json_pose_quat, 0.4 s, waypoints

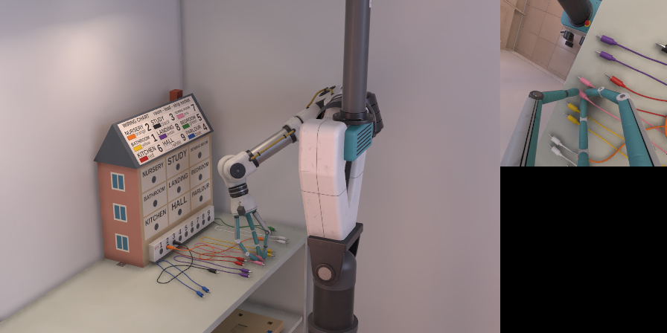R 375 -387 15, -34 4 -94, 94 -10 -34, 14, tips 0 -17 199, 10 5 200, -11 6 200. Base. Camera -472 1439 1011, 41 -85 -33, -90 -43 -1
{"arm": {"position": [0.375, -0.387, 0.015], "rotation": [0.129, -0.734, -0.657, 0.113], "gripper": 0.014, "thumb": [0.000, -0.017, 0.199], "index": [0.010, 0.005, 0.200], "middle": [-0.011, 0.006, 0.200]}, "base": [0.000, 0.000, 0.000]}

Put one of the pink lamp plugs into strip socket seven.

{"arm": {"position": [0.372, -0.387, 0.019], "rotation": [0.129, -0.738, -0.653, 0.113], "gripper": 0.000, "thumb": [0.000, -0.006, 0.196], "index": [-0.004, -0.003, 0.194], "middle": [0.004, -0.002, 0.194]}}
